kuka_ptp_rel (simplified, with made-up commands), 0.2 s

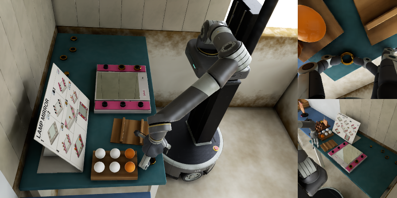R joints -79 67 -47 81 36 66 138, 474 490 850, 0 -1 -100, -74 -68 0, 33, tips 0 -30 158, 30 111 168, 0 26 159, -30 111 168. Torso joints 812. Base. Camera 731 1059 1923, -23 -64 -73, -97 22 11

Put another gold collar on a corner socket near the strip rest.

PTP_REL {A1 -0.19, A2 -1.22, A3 -0.38, A4 0.82, A5 -0.74, A6 0.80, A7 -0.25}
GRIP(18.0)
SET_thumb({thumb_x 0.0, thumb_y 0.9, thumb_z 0.3})
SET_middle({middle_x 0.0, middle_y -1.2, middle_z 0.3})
SET_ring({ring_x 0.0, ring_y -3.3, ring_z 1.9})
